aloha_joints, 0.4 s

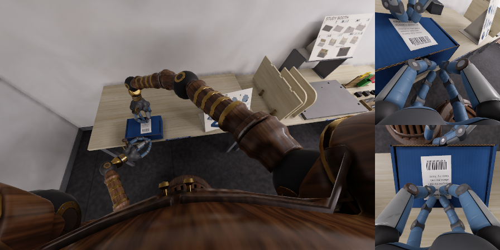R joints -19 79 -117 38 120 -75 7, 637 232 105, -30 1 -95, 69 69 -22, 20, tips 0 -20 179, 19 0 178, 1 19 178, -19 1 178. L joints 12 -23 17 109 75 -74 68, 481 227 50, 63 -68 -37, -6 -52 85, 18, tips 0 18 179, 17 1 178, 0 -19 179, -19 0 179. Torso joints 453. Base. Camera 99 -8 900, 49 -7 -87, -15 -99 0
[0.209, -0.407, 0.289, 1.898, 1.310, -1.299, 1.195, 0.09, 0.000, 0.018, 0.179, 0.017, 0.001, 0.178, 0.000, -0.019, 0.179, -0.019, 0.000, 0.179, -0.336, 1.372, -2.046, 0.659, 2.101, -1.304, 0.122, 0.10, 0.000, -0.020, 0.179, 0.019, 0.000, 0.178, 0.001, 0.019, 0.178, -0.019, 0.001, 0.178, 0.453, 0.000, 0.000, 0.000]

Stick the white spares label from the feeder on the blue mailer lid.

[0.208, -0.407, 0.289, 1.899, 1.307, -1.300, 1.198, 0.09, 0.000, 0.018, 0.179, 0.020, 0.000, 0.179, 0.000, -0.019, 0.179, -0.019, 0.000, 0.179, -0.308, 1.379, -2.051, 0.747, 2.084, -1.275, 0.174, 0.12, 0.000, -0.020, 0.179, 0.019, 0.000, 0.179, -0.005, 0.022, 0.180, -0.021, 0.004, 0.179, 0.452, 0.000, 0.000, 0.000]
